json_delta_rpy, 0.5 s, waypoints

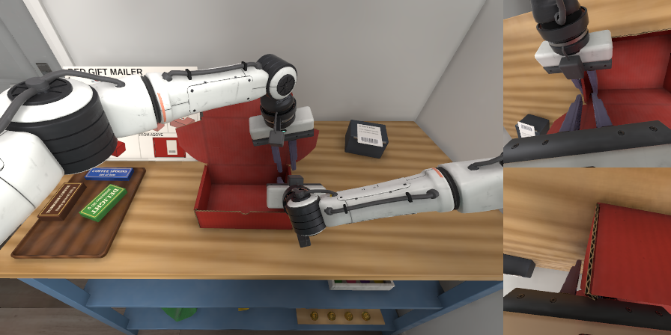R 592 -101 887, 82 -1 -57, 1 100 -1, 29. L 578 -91 968, 17 -20 -96, -1 98 -21, 24. Base. Head 0 44. Camera 152 0 1370, 72 0 -69, 0 -100 0

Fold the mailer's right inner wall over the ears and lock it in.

{"right": {"position": {"x": -4.0, "y": -4.0, "z": -2.0}, "rotation": {"roll": 0.0, "pitch": -0.8, "yaw": -1.4}, "grip": 0.06}, "left": {"position": {"x": -2.0, "y": -2.0, "z": -10.0}, "grip": 0.00}, "base": {"forward": -0.1, "left": -0.1, "turn_left": 0.0}}
